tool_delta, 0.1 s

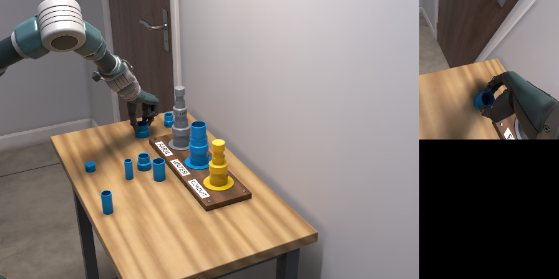R -220 755 1533, -2 100 -1, 53 1 85, 33, tips 15 22 124, 24 70 125, 6 70 125, -10 40 63, -21 40 56. Base. Camera 796, -1 47 88, 100 1 0

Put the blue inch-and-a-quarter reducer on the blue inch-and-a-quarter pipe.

R500500500500500500485t500515497i499491498m500491498r500500498l501501499 B500500500
